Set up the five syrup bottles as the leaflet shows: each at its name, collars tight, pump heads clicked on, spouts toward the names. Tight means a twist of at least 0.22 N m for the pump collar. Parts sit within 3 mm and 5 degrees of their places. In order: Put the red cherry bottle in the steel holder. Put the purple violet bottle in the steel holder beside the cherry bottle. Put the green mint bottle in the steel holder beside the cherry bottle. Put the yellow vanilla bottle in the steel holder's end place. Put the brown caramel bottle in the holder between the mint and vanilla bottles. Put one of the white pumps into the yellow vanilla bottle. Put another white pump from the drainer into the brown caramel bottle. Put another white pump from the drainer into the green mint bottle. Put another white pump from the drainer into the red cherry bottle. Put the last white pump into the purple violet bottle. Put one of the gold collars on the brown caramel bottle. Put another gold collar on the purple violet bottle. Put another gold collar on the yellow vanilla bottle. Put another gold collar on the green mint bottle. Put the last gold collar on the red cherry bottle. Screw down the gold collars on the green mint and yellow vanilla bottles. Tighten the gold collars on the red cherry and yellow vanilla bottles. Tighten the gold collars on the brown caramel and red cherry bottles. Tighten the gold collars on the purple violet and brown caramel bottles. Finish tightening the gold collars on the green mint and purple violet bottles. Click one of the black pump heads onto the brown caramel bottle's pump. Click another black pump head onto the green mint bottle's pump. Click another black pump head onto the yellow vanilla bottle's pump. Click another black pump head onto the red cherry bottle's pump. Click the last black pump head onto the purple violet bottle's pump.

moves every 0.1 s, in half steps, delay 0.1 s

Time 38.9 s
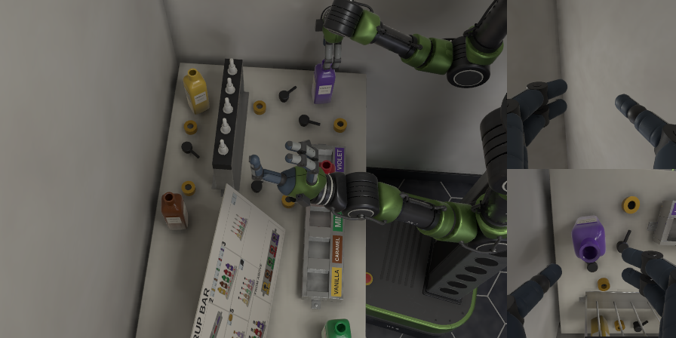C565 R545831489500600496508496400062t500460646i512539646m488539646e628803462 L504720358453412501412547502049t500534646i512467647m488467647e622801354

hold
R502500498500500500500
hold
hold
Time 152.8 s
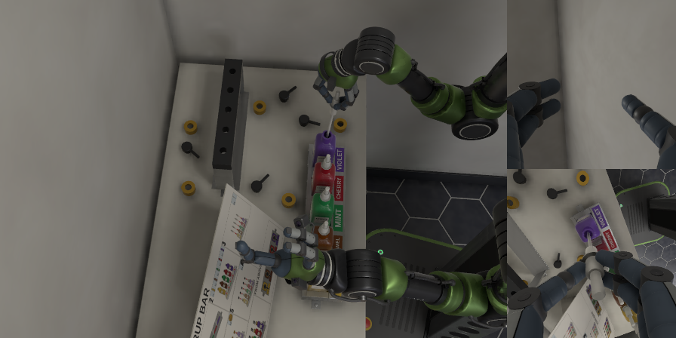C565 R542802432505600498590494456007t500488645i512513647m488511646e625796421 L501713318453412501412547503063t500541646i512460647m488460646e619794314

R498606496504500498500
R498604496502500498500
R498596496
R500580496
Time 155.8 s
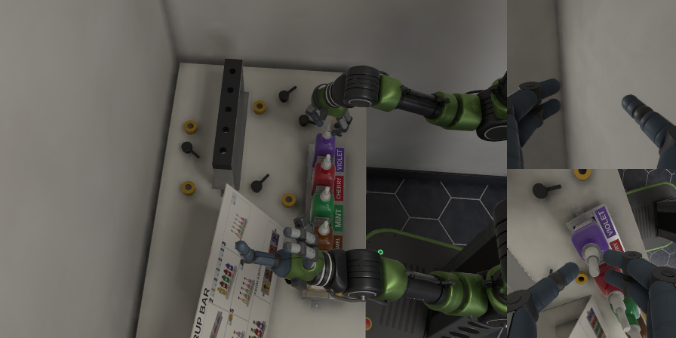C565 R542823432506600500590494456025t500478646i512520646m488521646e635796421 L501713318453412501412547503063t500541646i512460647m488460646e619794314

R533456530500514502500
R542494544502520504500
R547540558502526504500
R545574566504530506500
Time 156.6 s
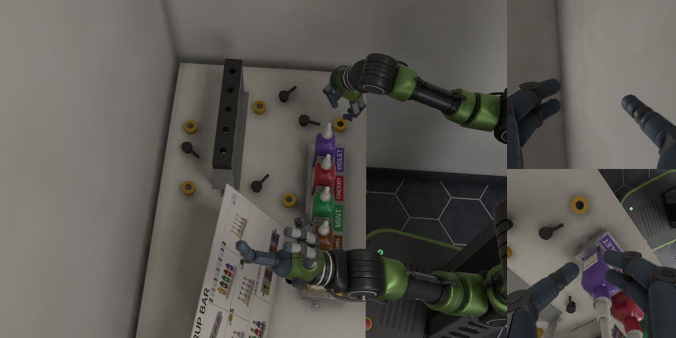C565 R553837450501600500576499435025t500478646i512520646m488521646e648795416 L501713318453412501412547503063t500541646i512460647m488460646e619794314

R523622561496502498500
R523620559496498498500
R520616549496498496500
R516606537
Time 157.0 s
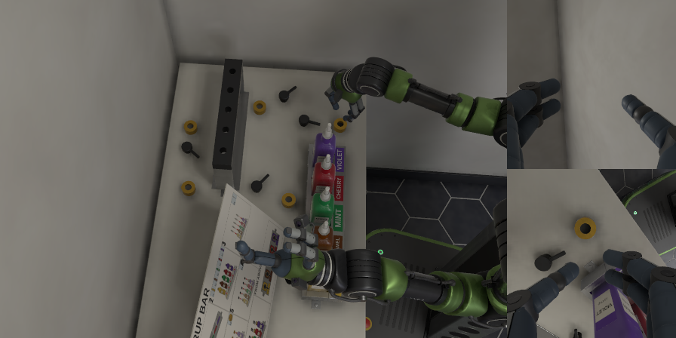C565 R556857460503600497576496435025t500478646i512520646m488521646e646795414 L501713318453412501412547503063t500541646i512460647m488460646e619794314

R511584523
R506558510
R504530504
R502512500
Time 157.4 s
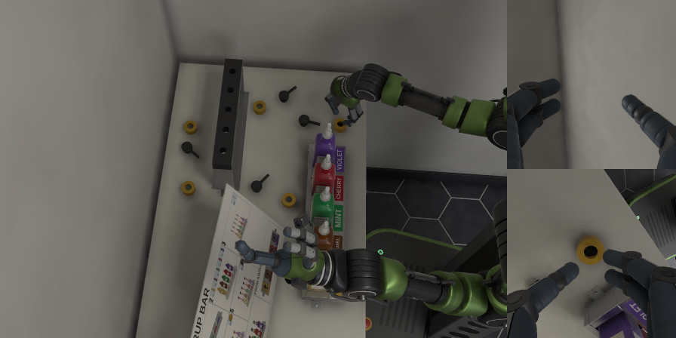C565 R558869463504600497576495435025t500478646i512520646m488521646e644795414 L501713318453412501412547503063t500541646i512460647m488460646e619794314

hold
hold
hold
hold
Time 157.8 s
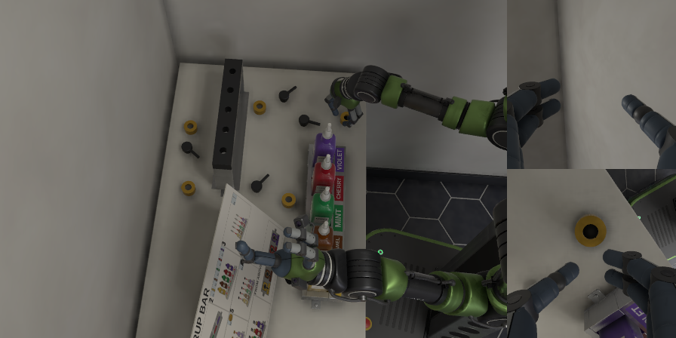C565 R558870463504600497576495435025t500478646i512520646m488521646e644795414 L501713318453412501412547503063t500541646i512460647m488460646e619794314

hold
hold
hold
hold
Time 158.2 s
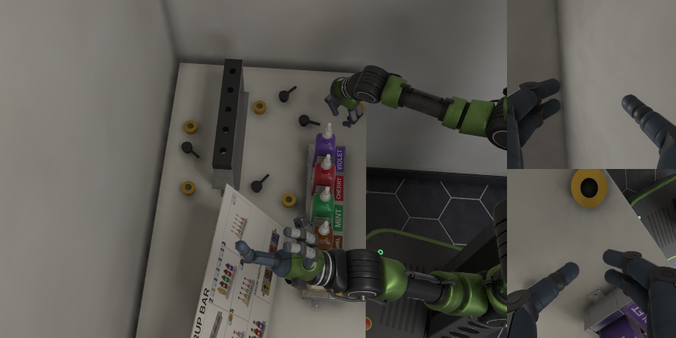C565 R558870463504600497576495435025t500478646i512520646m488521646e644795414 L501713318453412501412547503063t500541646i512460647m488460646e619794314

R498490504500502500500t500499500i500502500m500501500
R489480512498508500500t500490500i500510500m500510500
R470468533498520498500t500488500i500513500m500512500
R452466554496532498500i500510500
R430476579498550498500
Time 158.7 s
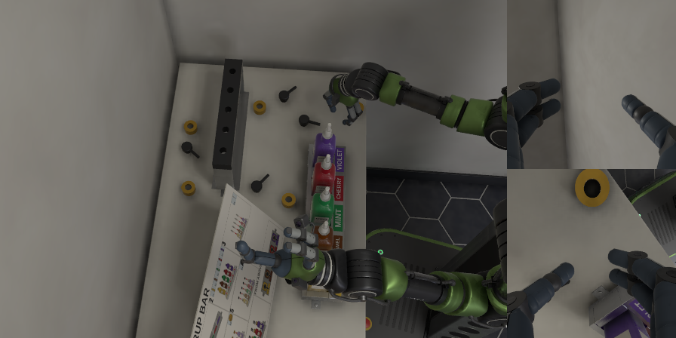C565 R555866465504600496571494430044t500469646i512530647m488530647e639796417 L501713318453412501412547503063t500541646i512460647m488460646e619794314

R420492592498564498500
R422510593502568500500
R430520581504560500500
R451526558504542502500
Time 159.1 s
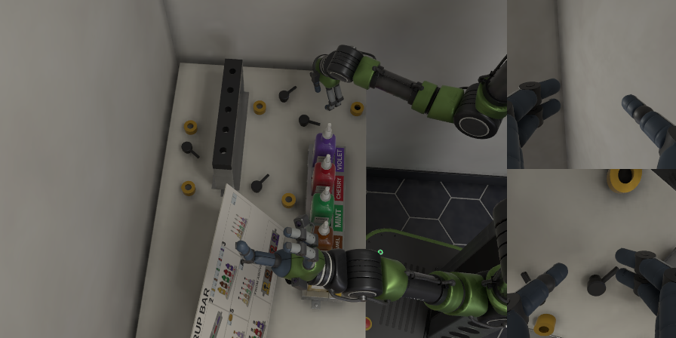C565 R542866480503600493543493410049t500466646i512533647m488533646e620795427 L500713318453412501412547503063t500541646i512460647m488460646e619794314

R470524535504524502500
R489516516
R498506506502504500500
hold
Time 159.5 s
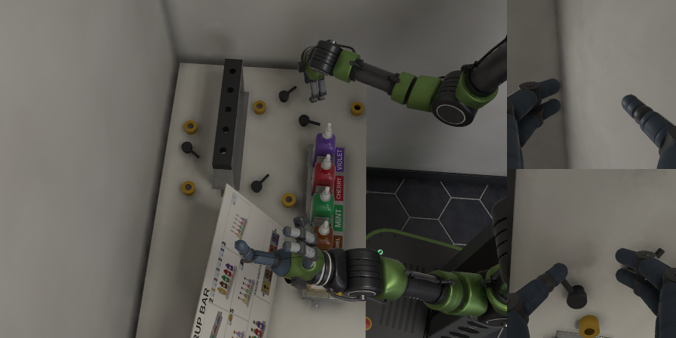C565 R537870486501600495529495405049t500466646i512533647m488533646e614794430 L501713318453412501412547503063t500541646i512460647m488460646e619794314

hold
hold
R500488498502496498500t500492500i500508500m500508500
R502472498506492496500t500490500i500510500m500510500
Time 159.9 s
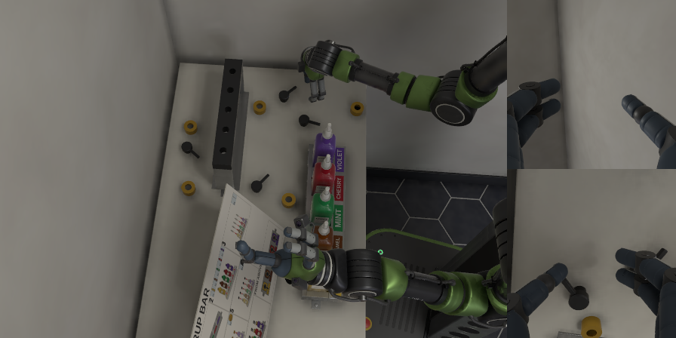C565 R537870487502600495529495404050t500466646i512533647m488533646e614794431 L501713318453412501412547503063t500541646i512460647m488460646e619794314

R506446498514482491500
R512424501525472485500
R526408507529456479500
R539406514529446473500
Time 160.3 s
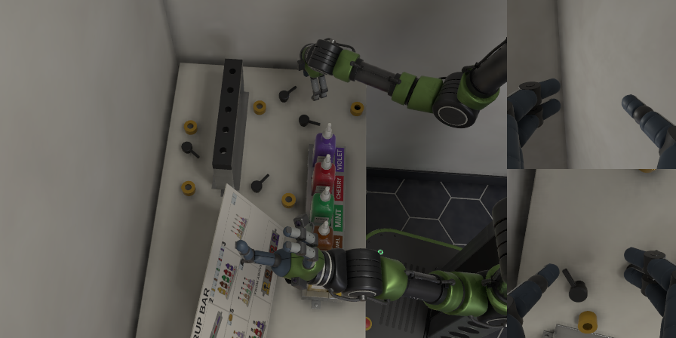C565 R538861487507600505539501408068t500457646i512542647m488542647e617795428 L501713318453412501412547503063t500541646i512460647m488460646e619794314

R549424520521448473500
R551448524515458477500
R541482520509472484500
R527502513504484490500
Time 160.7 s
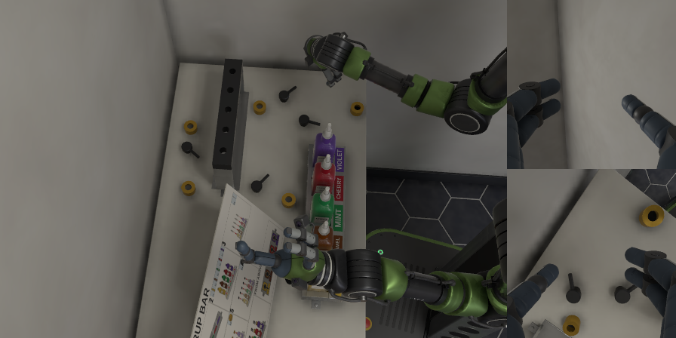C565 R545848491518596521564505423069t500457646i512542647m488542646e623796425 L501713318453412501412547503063t500541646i512460647m488460646e619794314

R516512505502492496500
hold
hold
hold
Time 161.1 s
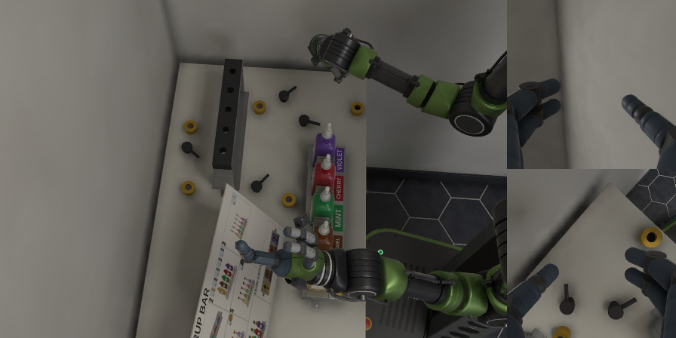C565 R548850492519595523568504427069t500457646i512542647m488542646e625796424 L501713318453412501412547503063t500541646i512460647m488460646e619794314

hold
R504492496t500505500i500495500m500495500
R510486492498502502500
R525490483498508506500t500505500i500495500m500495500
R539502474496516510500t500505500i500495500m500495500
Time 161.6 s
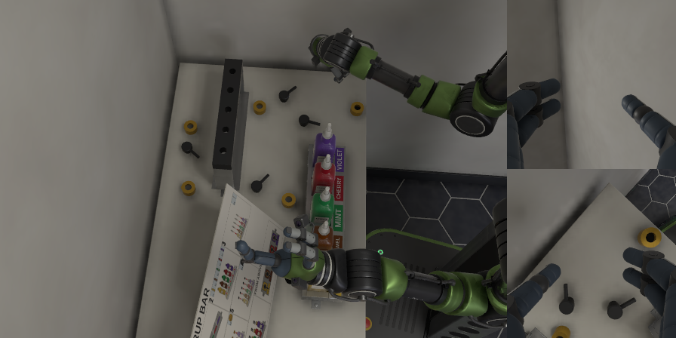C565 R548849491519596522568504426061t500460646i512539647m488539646e626796423 L501713318453412501412547503063t500541646i512460647m488460646e619794314

R558526463493526518500t500505500i500495500m500495500
R570546457491532524500t500503499i500498500m500498500
R580564454481526525500t500502500i500498500m500498500
R582572454473514521500t500504500i500497500m500497500
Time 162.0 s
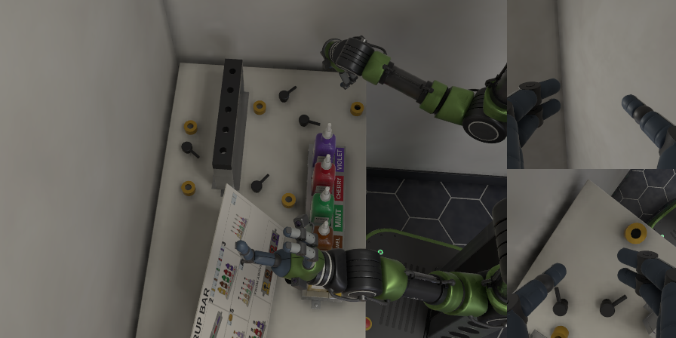C565 R558853485512598516556507417052t500465645i512535647m488535647e637796417 L501713318453412501412547503063t500541646i512460647m488460646e619794314

R574572459467500515500t500501500i500499500m500499500
R560568465472492509500m500499500
R541554476480490505500
R525540483t500499500
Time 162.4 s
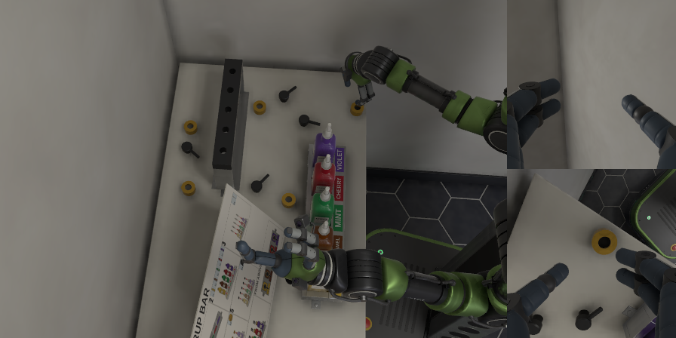C565 R569865478503600499555497416049t500467645i512533647m488533647e644795411 L501713318453412501412547503063t500541646i512460647m488460646e619794314

R512522493
hold
R502502498
hold
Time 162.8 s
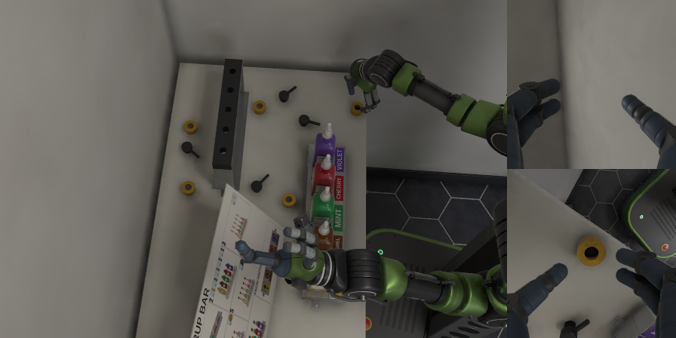C565 R571870476503600496556495417050t500466645i512533647m488533647e644795410 L501713318453412501412547503063t500541646i512460647m488460646e619794314

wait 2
R502510500
R502522500
R502542500
R500554500498498500500
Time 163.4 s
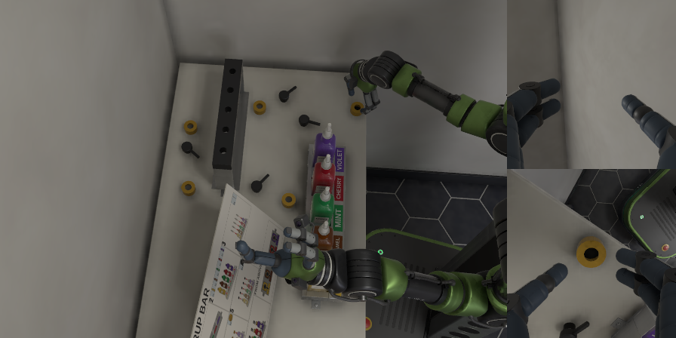C565 R571872476503600496556495417050t500466645i512533647m488533647e644795410 L501713318453412501412547503063t500541646i512460647m488460646e619794314

R500554500
R500542500
R502524498
R502512498
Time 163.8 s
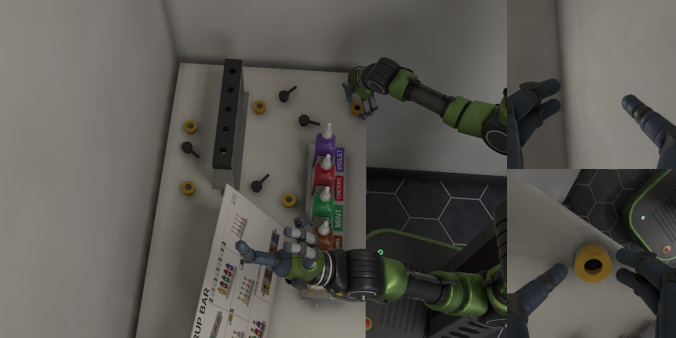C565 R571880476503600495557494418050t500466645i512533647m488533647e641795412 L501713318453412501412547503063t500541646i512460647m488460646e619794314

hold
hold
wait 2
Rt500505500i500495500m500495500
hold
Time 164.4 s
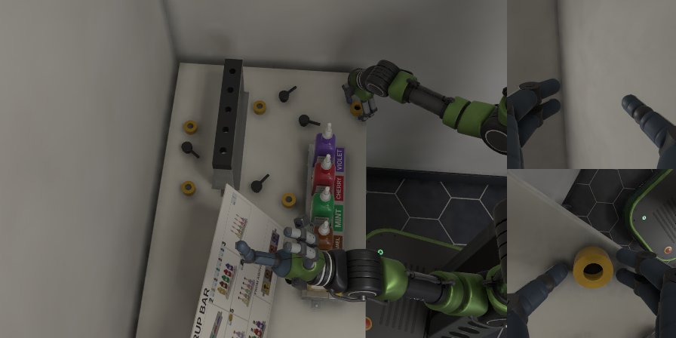C565 R571881476503600495557494418048t500467645i512533647m488532647e641795412 L501713318453412501412547503063t500541646i512460647m488460646e619794314

Rt500505500i500495500m500495500
Rt500505500i500495500m500495500
R502498500t500505500i500495500m500495500
Rt500505500i500495500m500495500
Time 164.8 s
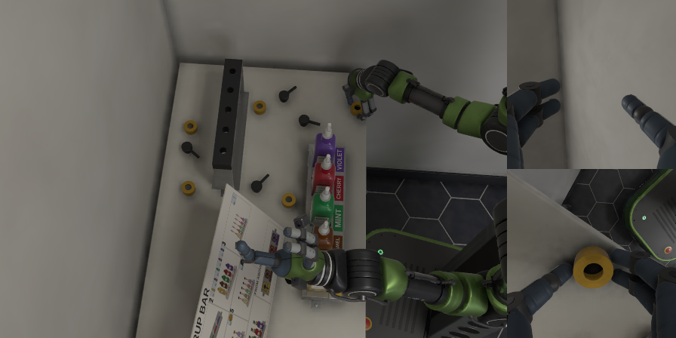C565 R571881476503600495557494418035t500474645i512526647m488526647e641795412 L501713318453412501412547503063t500541646i512460647m488460646e619794314

Rt500505500i500495500m500495500
Rt500501500i500499500m500499500
Rt500509497i500493498m500494498
Rt500517494i500487496m500488496
Rt500522491i500483494m500483494
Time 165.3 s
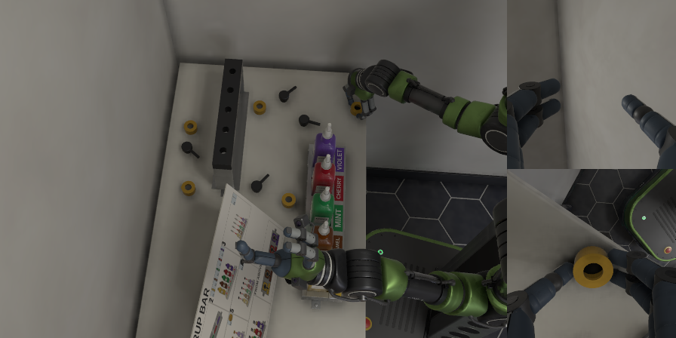C565 R571881476503600495557494418031t500476645i512524647m488524647e641795412 L501713318453412501412547503063t500541646i512460647m488460646e619794314

hold
R502492500i500482494
R502482500m500483494
R502458492
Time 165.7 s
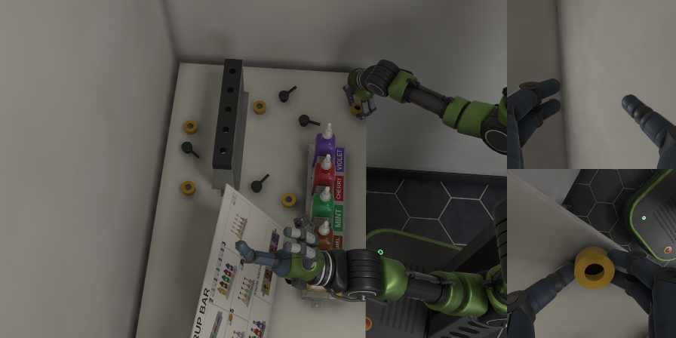C565 R571881477503600495557494418029t500477644i512524647m488523646e642795412 L501713318453412501412547503063t500541646i512460647m488460646e619794314

R503432480
R504408460502496500500
R507398438502494500500
R510398418500492500500
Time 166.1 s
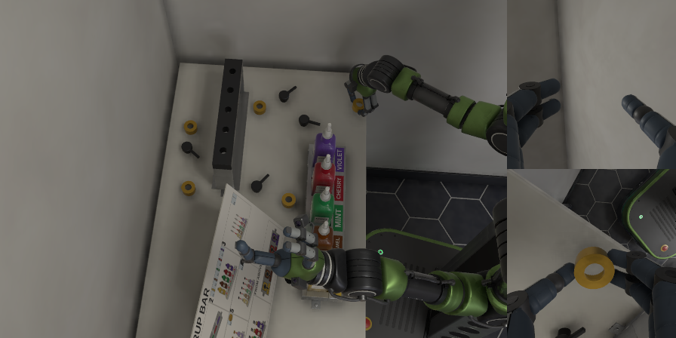C565 R571869473503600496558495419029t500477644i512524647m488523646e648794408 L501713318453412501412547503063t500541646i512460647m488460646e619794314

R512404404500492500500
R513410396500490500500
R513414390500488500500
R509418388500484500500
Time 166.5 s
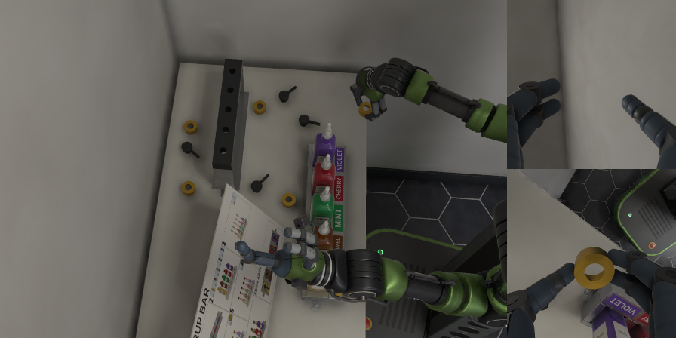C565 R573853457503600497562496422029t500477644i512524647m488523646e661790407 L501713318453412501412547503063t500541646i512460647m488460646e619794314

R503420386500478502500
R497422386500472502500
R489424385498464500500
R475428385498458500500
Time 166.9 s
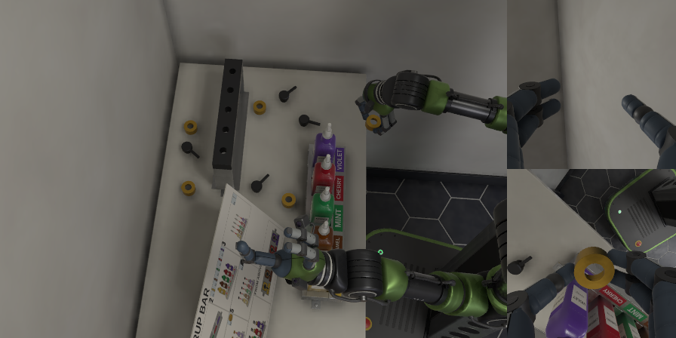C565 R573840438502600499572498430029t500477644i512524647m488523646e670788418 L501713318453412501412547503063t500541646i512460647m488460646e619794314

R463434386498454498500
R449438386498452500500
R441442385498448498500
R437446383498446498500
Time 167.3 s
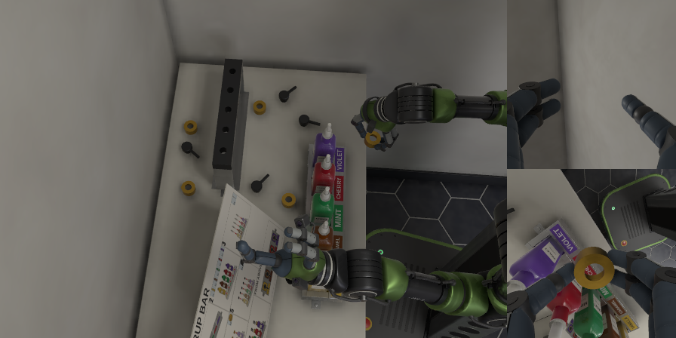C565 R567828420503600499587497451029t500477644i512524647m488523646e662791428 L501713318453412501412547503063t500541646i512460647m488460646e619794314

R437448383498446498500
R437450383496446498500
R435452385496446498500
R435454385498448498500
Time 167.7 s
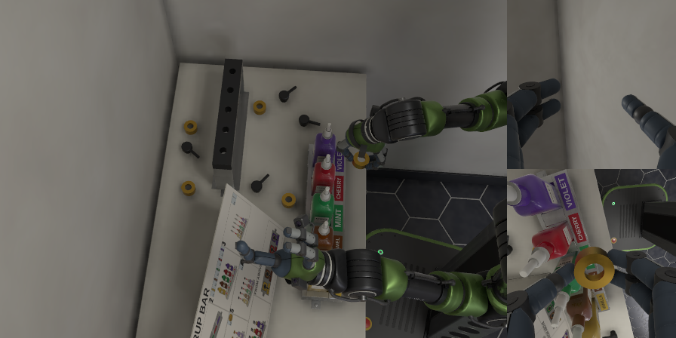C565 R556820400504600500598496480029t500477644i512524647m488523646e643795426 L501713318453412501412547503063t500541646i512460647m488460646e619794314

R435456385498452500500
R435462385498456500500
R435470385498460500500
R441488393498468498500
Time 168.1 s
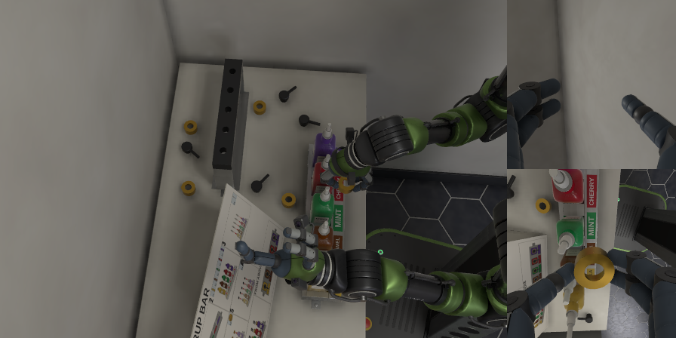C565 R545813381505600501600495508029t500477644i512524647m488523646e625796417 L500713318453412501412547503063t500541646i512460647m488460646e619794314

R452510410498476500500
R467528436498484500500
R484536463
R495530486
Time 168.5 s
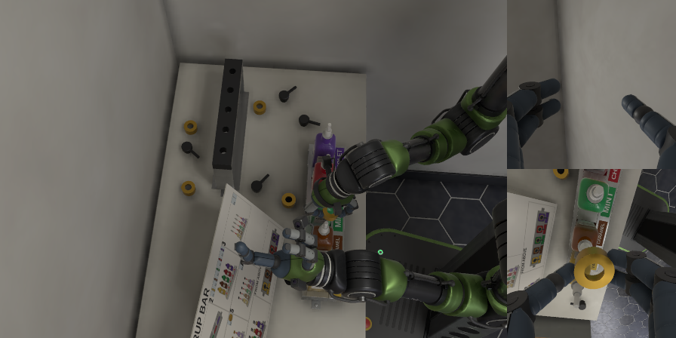C565 R537815366506600502597494522029t500477644i512524647m488523646e617795411 L500713318453412501412547503063t500541646i512460647m488460646e619794314

R500518498
Rt500519493
hold
R502500500
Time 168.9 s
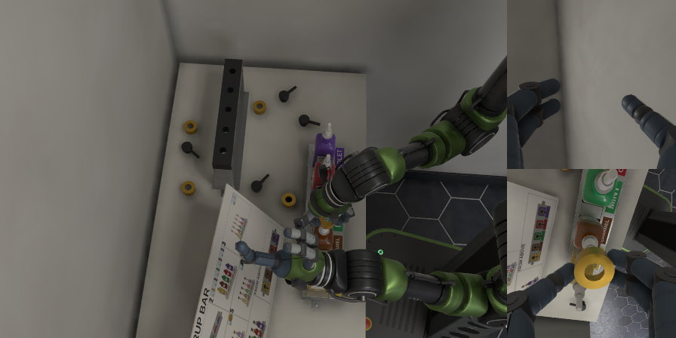C565 R536818365506600501597494523029t500477644i512524647m488523646e617795412 L501713318453412501412547503063t500541646i512460647m488460646e619794314

hold
R502502500
R504512502502500498500
R504526502504500496500
R502542502
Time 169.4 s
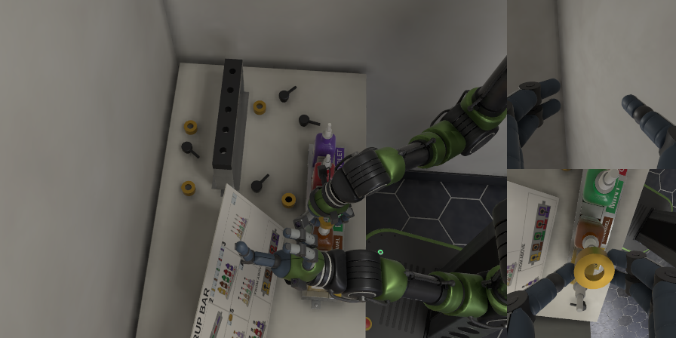C565 R536819365506600502597494523029t500477644i512524647m488523646e617795412 L500713318453412501412547503063t500541646i512460647m488460646e619794314

R502554500
R502556500
R504550500
R504540502
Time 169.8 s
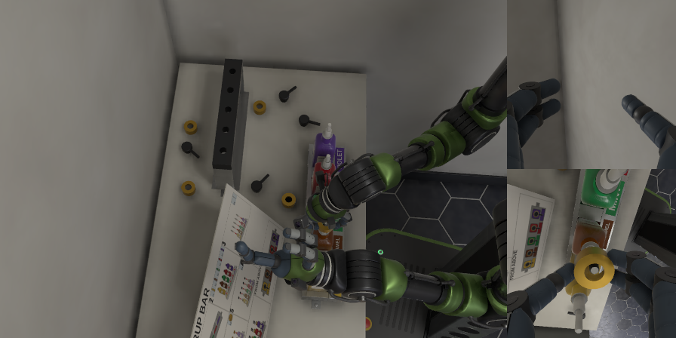C565 R536828365508600503597492523029t500477644i512524647m488523646e619795413 L500713318453412501412547503063t500541646i512460647m488460646e619794314

R504532502
R502526500
R502524500
R502524500
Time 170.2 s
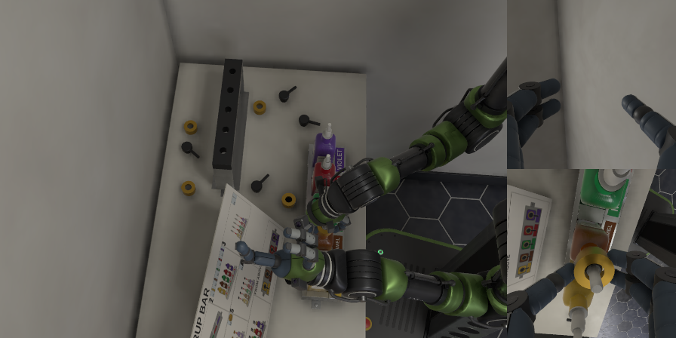C565 R536834365507600503597492523029t500477644i512524647m488523646e620795414 L501713318453412501412547503063t500541646i512460647m488460646e619794314

R502520500
R502514500
hold
hold
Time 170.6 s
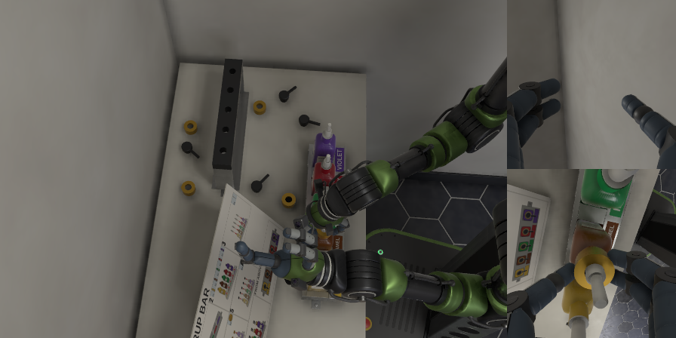C565 R536837365507600503597492523029t500477644i512524646m488523646e620795414 L501713318453412501412547503063t500541646i512460647m488460646e619794314

hold
hold
R502502502500536500500t500518494i500481494
R504502504500574500500
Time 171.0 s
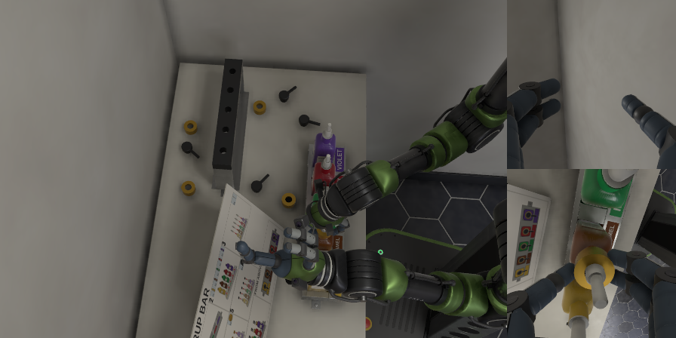C565 R536837365507600503598492519029t500477644i512524646m488523646e620795414 L501713318453412501412547503063t500541646i512460647m488460646e619794314

R504502506500608500500
R504502506500622500500
R504502504500630500500
R506502504500634500500
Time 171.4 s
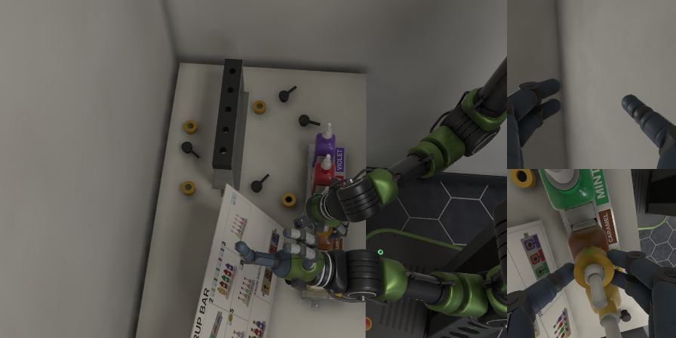C565 R536837366508600497590492456029t500477645i512524646m488523646e617794410 L500713318453412501412547503063t500541646i512460647m488460646e619794314

R506502504502638500500
R506502504502632500500
R504502502502596498500
hold
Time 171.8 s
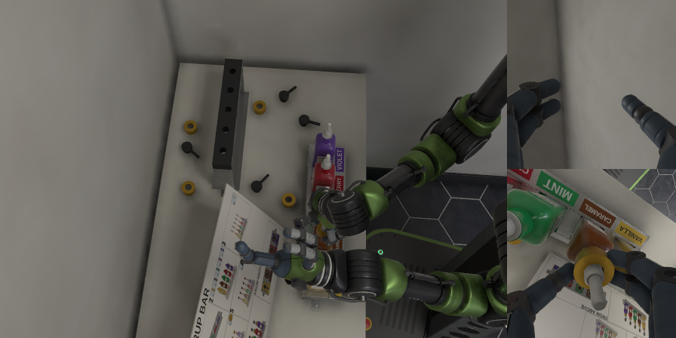C565 R537837366503600493537492408029t500477645i512524646m488523646e610792405 L500713318453412501412547503063t500541646i512460647m488460646e619794314

hold
hold
R504502502500502500500
hold
hold
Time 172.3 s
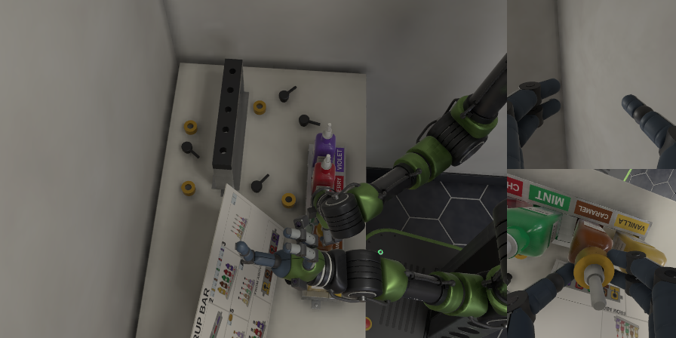C565 R537837366503600493530492405029t500477645i512524646m488523646e609792404 L500713318453412501412547503063t500541646i512460647m488460646e619794314

hold
Rt500510497i500490497m500491498
Rt500501500i500499500m500499500
Rt500499500i500501500m500501500
Rt500497500i500503500m500502500
Rt500497500i500503500m500503500
Rt500494500i500506500m500506500
Rt500494500m500507500
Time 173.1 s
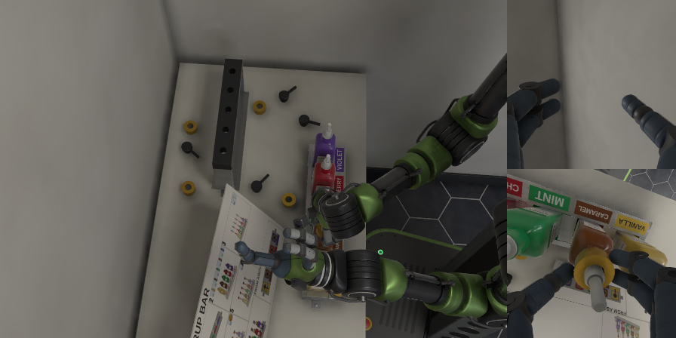C565 R537837366503600493530492405037t500473645i512527647m488527646e609792404 L500713318453412501412547503063t500541646i512460647m488460646e619794314

Rm500504500
hold
R502498500
R502492500500498500500t500499501
R502480500500492500500
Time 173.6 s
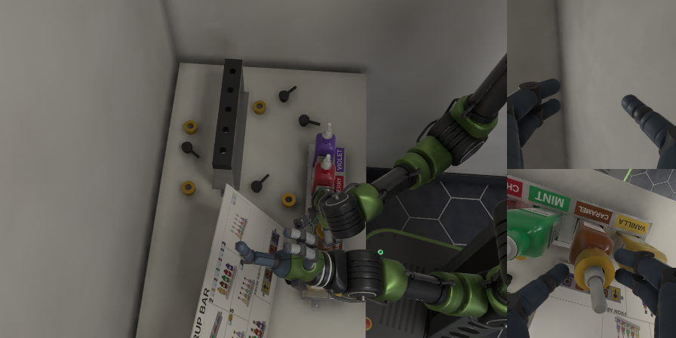C565 R537837366503600493530492405047t500468645i512532647m488531646e609792404 L501713318453412501412547503063t500541646i512460647m488460646e619794314

R502456500500482500500
R502430500500470502500
R500402502498462510500
R498382506495460524500
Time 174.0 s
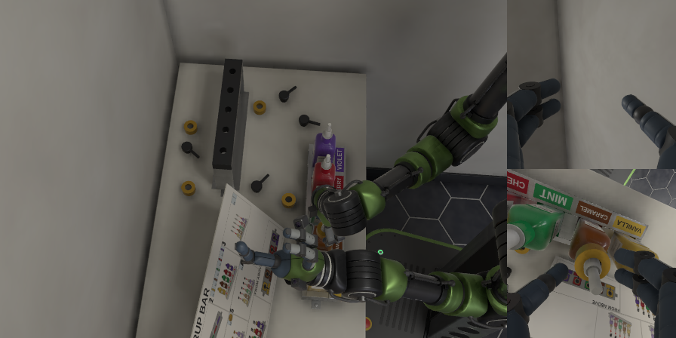C565 R537829366504600493540492409048t500467646i512532647m488531646e609792404 L500713318453412501412547503063t500541646i512460647m488460646e619794314

R495376518494464534500
R492382534496472536500
R483406557499482530500
R476442579501494520500
